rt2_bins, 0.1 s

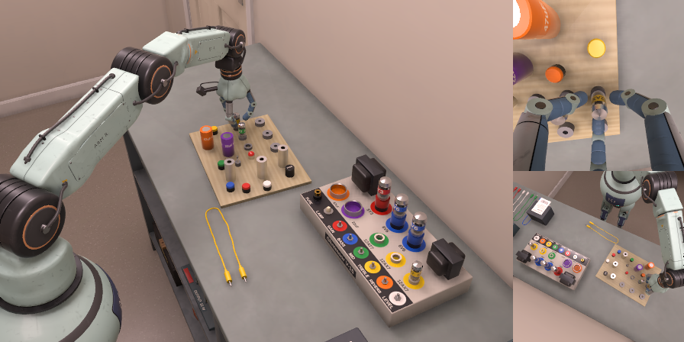R 584 402 51, 5 3 -100, 70 71 6, 34, tips 0 -25 146, 22 12 147, -21 12 146. Base. Camera 84 -777 951, 32 68 -66, 89 -46 -4

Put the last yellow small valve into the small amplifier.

0 128 128 128 128 128 128 234 128 131 128 126 127 128 131 126 128 128 128 128
